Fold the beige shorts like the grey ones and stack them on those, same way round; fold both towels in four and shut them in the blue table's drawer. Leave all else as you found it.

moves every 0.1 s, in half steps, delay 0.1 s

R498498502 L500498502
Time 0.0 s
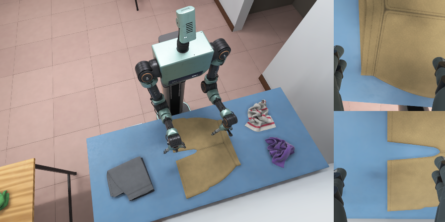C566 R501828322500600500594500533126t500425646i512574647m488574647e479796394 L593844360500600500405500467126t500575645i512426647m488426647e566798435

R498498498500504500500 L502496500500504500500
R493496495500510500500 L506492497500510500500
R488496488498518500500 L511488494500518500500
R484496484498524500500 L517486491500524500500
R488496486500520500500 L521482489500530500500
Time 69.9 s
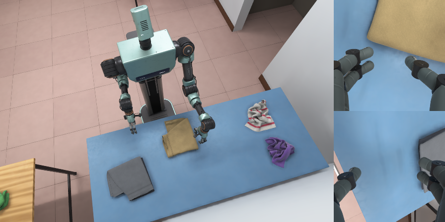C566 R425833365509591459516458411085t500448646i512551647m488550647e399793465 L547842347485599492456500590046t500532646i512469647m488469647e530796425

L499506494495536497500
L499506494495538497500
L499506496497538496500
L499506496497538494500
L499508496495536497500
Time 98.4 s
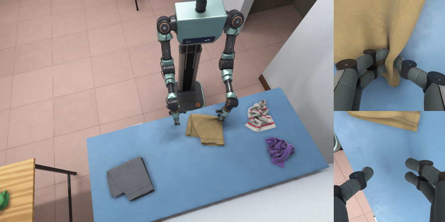C566 R508843385515598487503487401047t500467645i512531646m488531647e492795471 L596867395479597485492514599003t500513643i512492646m488493646e604796483

L484496490500498502500 B493513496
L486498490500498500500 B493513496
L484500490 B493513495
L485496492500498500500 B494512496
L487496492 B494511496
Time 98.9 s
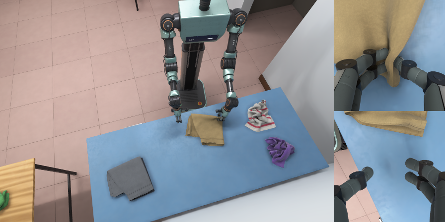C566 R512843390515598487501487401047t500467645i512531646m488531647e498795476 L596867396478597485492513599003t500513643i512492646m488493646e607794483

L487498492500498500500 B494511496
L486498490 B494512496
L487496492500498500500 B494511496
L489496492 B494511496
L489498494 B494510497
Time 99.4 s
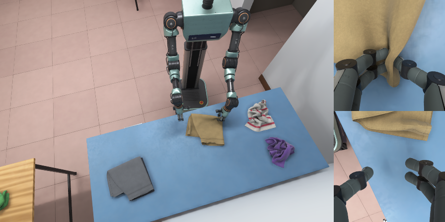C566 R516843393515598487500487401047t500467645i512531646m488531647e502795480 L596867396479597485492513599003t500513643i512492646m488493646e610792482

L489498494 B495510497
L489498494500498500500 B495509497
L489496494 B495509497
L489498495 B495509497
L491496495 B496508497
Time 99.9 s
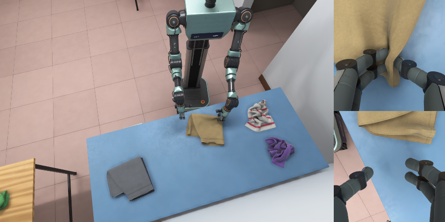C566 R518843396514598487499487401047t500467645i512531646m488531647e506795483 L597867396479597485492513599003t500513643i512492646m488493646e612790482

L491496495500498500500 B496508497
L491496495 B496507497
L491498495 B496507498
L493498497 B496507498
L493496497 B496506498
